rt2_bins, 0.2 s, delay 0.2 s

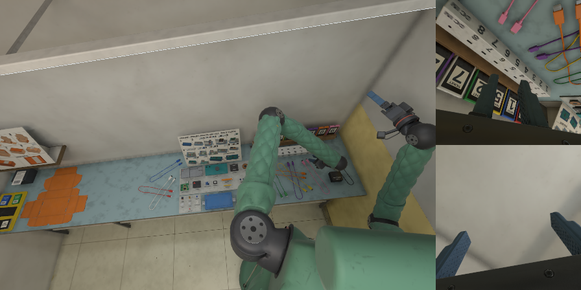R 758 -41 737, 75 65 -13, -42 62 66, 110. L 752 52 160, 36 53 -77, -90 43 -13, 28. Base. Camera -2 228 1422, 42 30 -85, 42 -90 -11

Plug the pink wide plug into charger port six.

0 128 129 128 128 128 128 0 128 128 101 134 130 115 192 128 128 128
